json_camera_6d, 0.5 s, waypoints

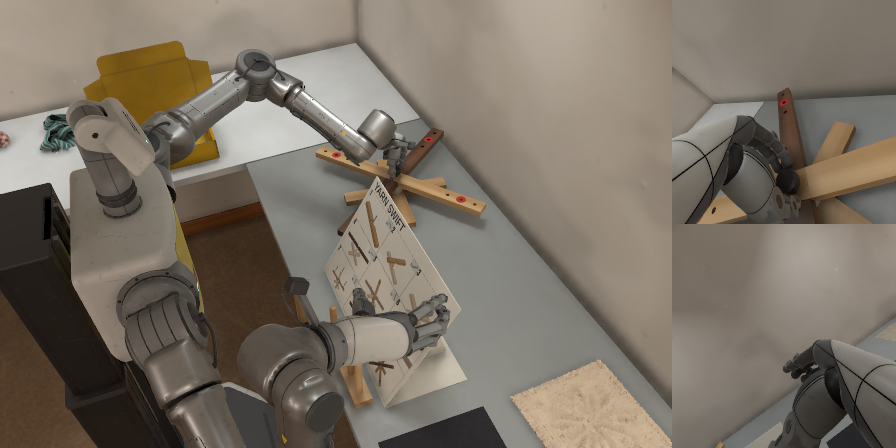R 92 108 853, 29 -30 91, 96 16 -25, 104, tips 9 -10 133, 25 112 135, 7 113 135, -11 113 131. L 170 -156 1656, 7 74 67, -33 66 -68, 37, tips 14 -24 134, 26 -77 135, 7 -77 135, -11 -43 71. Base. Camera 1125, -6 -72 -69
{"right": {"position": [0.092, 0.108, 0.853], "rotation": [0.069, -0.942, -0.330, 0.956, 0.157, -0.249], "gripper": 0.104, "thumb": [0.009, -0.010, 0.133], "index": [0.025, 0.112, 0.135], "middle": [0.007, 0.113, 0.135], "ring": [-0.011, 0.113, 0.131]}, "left": {"position": [0.170, -0.156, 1.656], "rotation": [0.942, 0.170, -0.289, -0.327, 0.655, -0.681], "gripper": 0.037, "thumb": [0.014, -0.024, 0.134], "index": [0.026, -0.077, 0.135], "middle": [0.007, -0.077, 0.135], "ring": [-0.011, -0.043, 0.071]}, "base": [0.000, 0.000, 0.000]}

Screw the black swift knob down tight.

{"right": {"position": [0.092, 0.109, 0.853], "rotation": [0.069, -0.941, -0.330, 0.956, 0.157, -0.249], "gripper": 0.104, "thumb": [0.009, -0.010, 0.133], "index": [0.025, 0.112, 0.135], "middle": [0.007, 0.113, 0.135], "ring": [-0.011, 0.113, 0.131]}, "left": {"position": [0.170, -0.155, 1.655], "rotation": [0.869, -0.376, 0.322, 0.491, 0.575, -0.655], "gripper": 0.037, "thumb": [0.015, -0.024, 0.134], "index": [0.026, -0.078, 0.135], "middle": [0.007, -0.077, 0.135], "ring": [-0.011, -0.044, 0.071]}, "base": [0.000, 0.000, 0.000]}
